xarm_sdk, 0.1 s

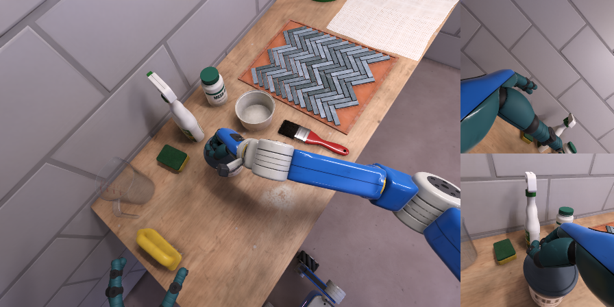R 714 -193 138, 36 53 -77, 83 -56 -1, 0, tips 35 66 102, 20 42 64, 6 40 64. L 574 40 302, 62 -79 -1, -79 -62 0, 96, tips 15 12 123, 21 -106 124, 4 -106 125. Camera 455 -131 690, 37 -16 -91, -71 -68 -17
right.set_servo_cartesian([714.4, -193.4, 138.0, -179.6, -40.0, 55.7])
right.set_gripper_position(0)
right.move_thumb(35.0, 65.6, 101.9)
right.move_index(20.3, 42.2, 63.8)
right.move_middle(5.5, 40.0, 64.3)
left.set_servo_cartesian([574.4, 40.1, 301.8, 165.0, -89.6, -36.8])
left.set_gripper_position(850)
left.move_thumb(15.1, 11.9, 123.1)
left.move_index(21.2, -105.6, 124.3)
left.move_middle(4.0, -106.1, 125.3)

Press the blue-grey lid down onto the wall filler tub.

right.set_servo_cartesian([714.7, -193.9, 118.3, -179.7, -40.0, 55.7])
right.move_thumb(34.7, 65.8, 102.3)
right.move_index(20.3, 42.1, 63.6)
right.move_middle(5.5, 39.7, 64.2)
left.set_servo_cartesian([574.6, 40.3, 301.8, 167.1, -89.7, -38.9])
